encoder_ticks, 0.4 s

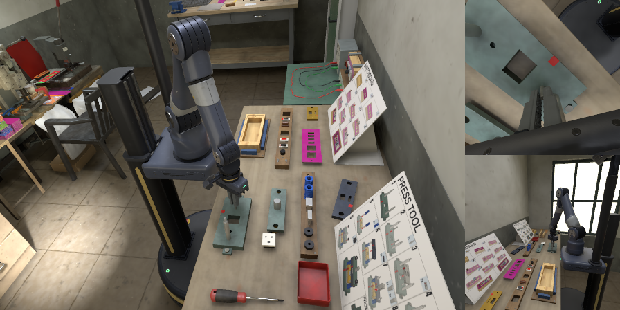R joints 46 36 121 -1 23 -104, 266 -212 899, 0 -1 -100, -86 51 0, 7. Torso joints 576. Base. Camera 481 -894 1680, -22 75 -62, 98 18 -12
2566,2457,3423,2033,2308,866,7,576,0,0,2048

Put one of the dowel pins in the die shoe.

2566,2458,3423,2033,2308,866,18,576,0,0,2048
